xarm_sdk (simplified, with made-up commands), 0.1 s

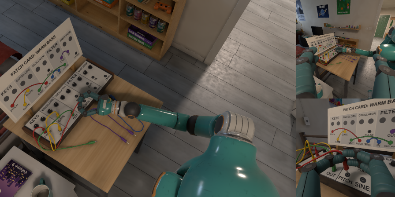R 597 -253 106, 97 24 -1, 24 -97 1, 0, tips 0 -11 129, 12 2 130, -12 9 130. L 326 208 350, 28 -96 -7, -96 -28 -2, 126, tips 0 75 145, 12 -74 147, -12 -74 147. Base. Camera 286 175 1071, 3 -51 -86, -93 -33 15
right.set_servo_cartesian([597.5, -253.0, 106.0, 124.1, -89.4, 69.5])
right.set_gripper_position(0)
right.move_thumb(0.0, -11.0, 128.8)
right.move_index(11.5, 1.6, 130.2)
right.move_middle(-11.5, 9.4, 130.2)
left.set_servo_cartesian([326.4, 207.7, 349.8, -163.8, -85.9, -89.8])
left.set_gripper_position(850)
left.move_thumb(0.0, 75.2, 145.4)
left.move_index(11.5, -74.1, 146.5)
left.move_middle(-11.5, -74.1, 146.5)
base.move(0.0, 0.0, 0.0)

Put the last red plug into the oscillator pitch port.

right.set_servo_cartesian([605.1, -253.8, 96.2, 50.1, -89.4, 143.0])
right.move_thumb(0.0, 6.7, 116.5)
right.move_index(11.5, -12.7, 119.9)
right.move_middle(-11.5, -6.4, 121.1)
left.set_servo_cartesian([326.3, 207.2, 349.8, -164.0, -85.9, -89.5])
base.move(-0.1, -0.1, 0.0)
